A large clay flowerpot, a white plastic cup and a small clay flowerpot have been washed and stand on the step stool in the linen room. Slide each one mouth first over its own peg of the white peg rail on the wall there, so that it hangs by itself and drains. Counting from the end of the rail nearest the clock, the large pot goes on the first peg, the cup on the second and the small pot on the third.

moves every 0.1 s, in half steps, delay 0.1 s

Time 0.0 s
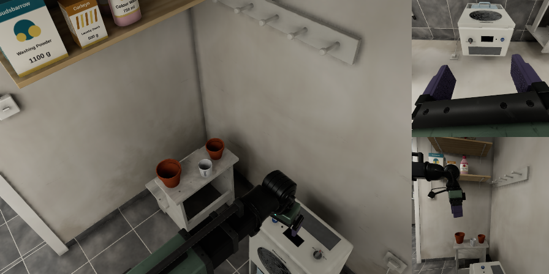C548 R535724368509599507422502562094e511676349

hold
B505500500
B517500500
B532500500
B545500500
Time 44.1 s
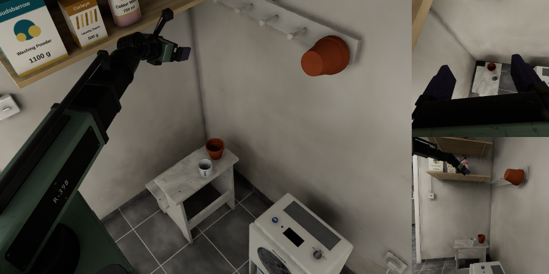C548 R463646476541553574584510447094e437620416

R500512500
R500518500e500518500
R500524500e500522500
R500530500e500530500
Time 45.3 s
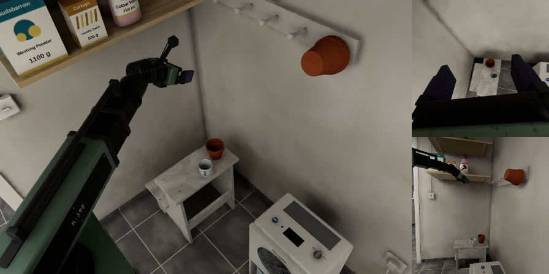C548 R463670476540555573584510446094e437643416

R500548500e500542500
R500548500e500542500
R500550500e500542500
R500550500e500542500
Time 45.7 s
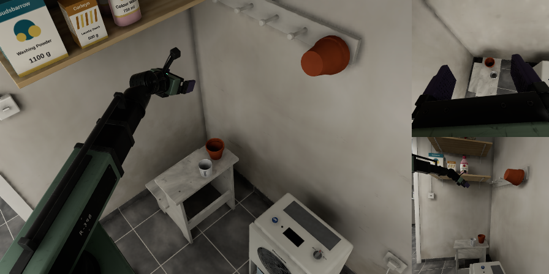C548 R463679476540554574584510447094e437651416

R500550500e500542500
R500550500e500542500
R500552500e500542500
R500552500e500542500
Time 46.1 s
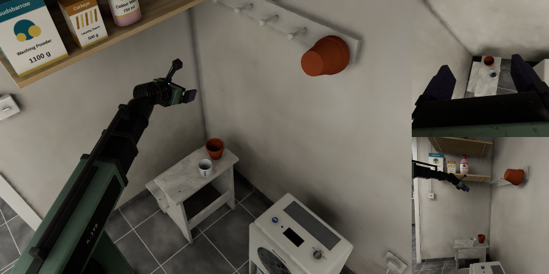C548 R463690476540555574584510446094e437663416

R500552500e500542500
R500552500e500542500
R500552500e500542500
R500550500e500542500
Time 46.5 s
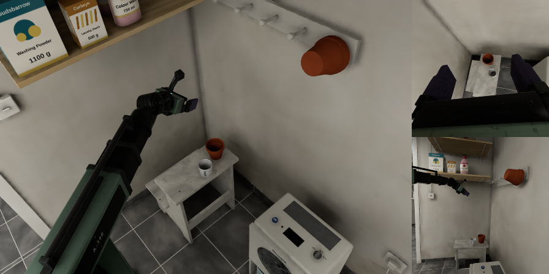C548 R463700476540555573584510446094e438673416

R500550500e500542500
R500550500e500542500
R500548500e500542500
R500550500e500542500
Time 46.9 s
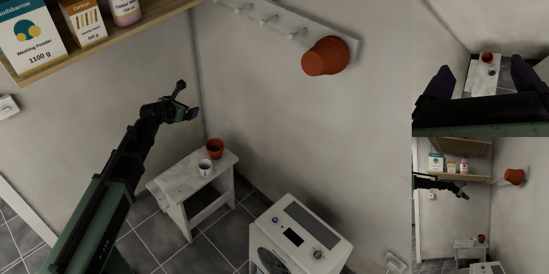C548 R463710476540554574584510446094e437683416

R500552500e500542500
R500552500e500542500
R500548500e500542500
R500548500e500542500
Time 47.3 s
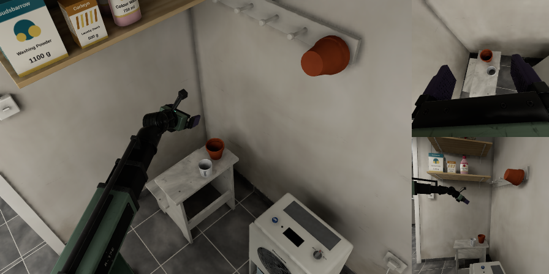C548 R463720476540554574584510446094e437693416

R500550500e500542500
R500552500e500542500
R500548500e500542500
R500544500e499542497
